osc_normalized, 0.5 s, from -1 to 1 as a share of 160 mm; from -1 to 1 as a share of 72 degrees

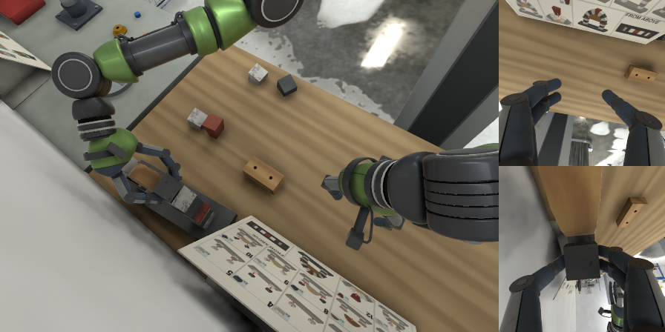R 726 -341 212, -12 63 -76, -98 -18 1, 38, tips 0 -27 145, 12 28 147, -12 28 147. L 530 -32 231, -12 -1 -99, 20 -98 -1, 60, tips 0 39 145, 12 -38 146, -12 -38 147. Base. Camera 722 -28 739, -23 -36 -91, -66 74 -13

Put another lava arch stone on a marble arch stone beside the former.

[0.003, -0.021, -0.052, 0.000, 0.000, 0.000, 0.64, 0.000, 0.000, 0.000, 0.000, 0.000, 0.000, 0.000, 0.000, 0.000, 0.000, 0.000, 0.000, 0.000, 0.000, 0.000, 0.05, 0.000, 0.000, 0.000, 0.000, 0.000, 0.000, 0.000, 0.000, 0.000, 0.000, 0.000, 0.000]
